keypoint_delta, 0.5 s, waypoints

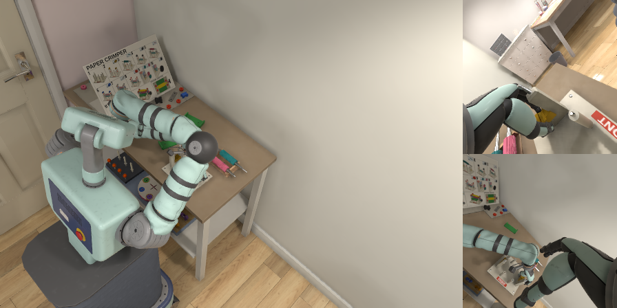R -192 990 897, 0 100 0, 69 0 73, 81, tips 13 -10 103, 18 89 104, 3 90 105. L -24 1312 920, 2 100 1, -71 0 71, 27, tips 12 -20 104, 20 -60 105, 5 -60 106. Base. Camera 1363, 7 78 62, 100 -9 0

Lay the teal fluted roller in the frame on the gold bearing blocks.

R500500500 L503434507492499504509499497t500505500i500496500m500496500 B500500500
